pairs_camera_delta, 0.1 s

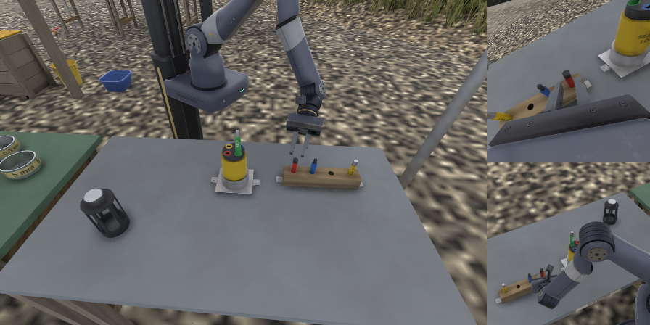R 172 -35 735, -29 93 -22, -94 -23 26, 25. Base. Camera 582, -1 -73 -69

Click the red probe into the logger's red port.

position x=+6 y=+2 z=+4 rotation rx=+0.2 ry=+0.0 rz=-0.3 | base forward=+0 left=+0 turn_left=+0.0
